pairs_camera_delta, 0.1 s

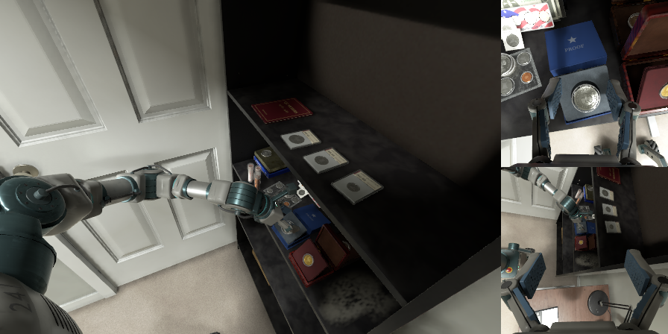R 35 33 44, 0 -6 100, 84 -54 -3, 96. L 125 163 715, 67 40 62, 22 69 -69, 57. Base. Camera 1437, 0 -74 -67

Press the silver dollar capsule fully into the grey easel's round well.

R: position x=+0 y=+0 z=+0 rotation rx=-0.1 ry=+0.0 rz=+0.0 | L: position x=-3 y=+1 z=+0 rotation rx=+3.0 ry=+8.4 rz=+4.2 | base forward=+0 left=+0 turn_left=+0.0
